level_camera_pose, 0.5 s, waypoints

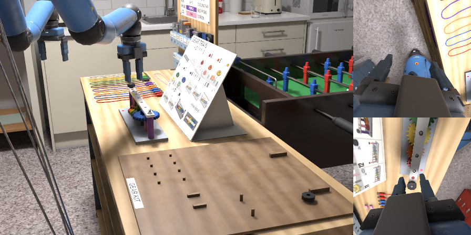R -165 381 1511, 0 100 1, -82 0 -57, 37. L -517 350 1759, 1 100 0, 95 -1 -32, 94. Base. Camera 524, -1 34 94, 100 3 0
R459595628500600501418500443037 L371587690501600500595499468094 B500500500

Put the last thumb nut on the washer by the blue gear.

R479598588500600500464500407041 L371587690500600500595500468094
